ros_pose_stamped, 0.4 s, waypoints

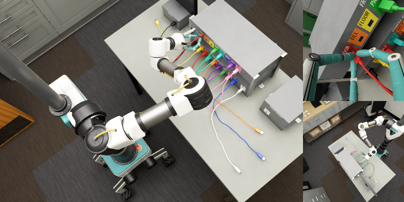R 693 27 181, 83 0 -56, -56 1 -83, 6, tips 0 -2 196, 10 7 198, -11 7 198. Base. Camera 144 -611 1428, 11 38 -92, 79 -60 -15
pose: {position: {x: 0.6933, y: 0.0273, z: 0.1814}, orientation: {x: -0.620, y: 0.628, z: -0.332, w: 0.334}}
gripper: {position: 0.0058}
thumb: {thumb_x: 0.0000, thumb_y: -0.0018, thumb_z: 0.1955}
index: {index_x: 0.0104, index_y: 0.0074, index_z: 0.1983}
middle: {middle_x: -0.0110, middle_y: 0.0074, middle_z: 0.1983}
base: {forward: 0.0000, left: 0.0000, turn_left: 0.000}

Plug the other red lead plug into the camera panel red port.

pose: {position: {x: 0.6972, y: 0.0267, z: 0.1806}, orientation: {x: -0.617, y: 0.628, z: -0.335, w: 0.335}}
gripper: {position: 0.0000}
thumb: {thumb_x: 0.0000, thumb_y: -0.0017, thumb_z: 0.1956}
index: {index_x: 0.0066, index_y: 0.0062, index_z: 0.1977}
middle: {middle_x: -0.0075, middle_y: 0.0061, middle_z: 0.1973}
base: {forward: 0.0001, left: -0.0001, turn_left: 0.000}
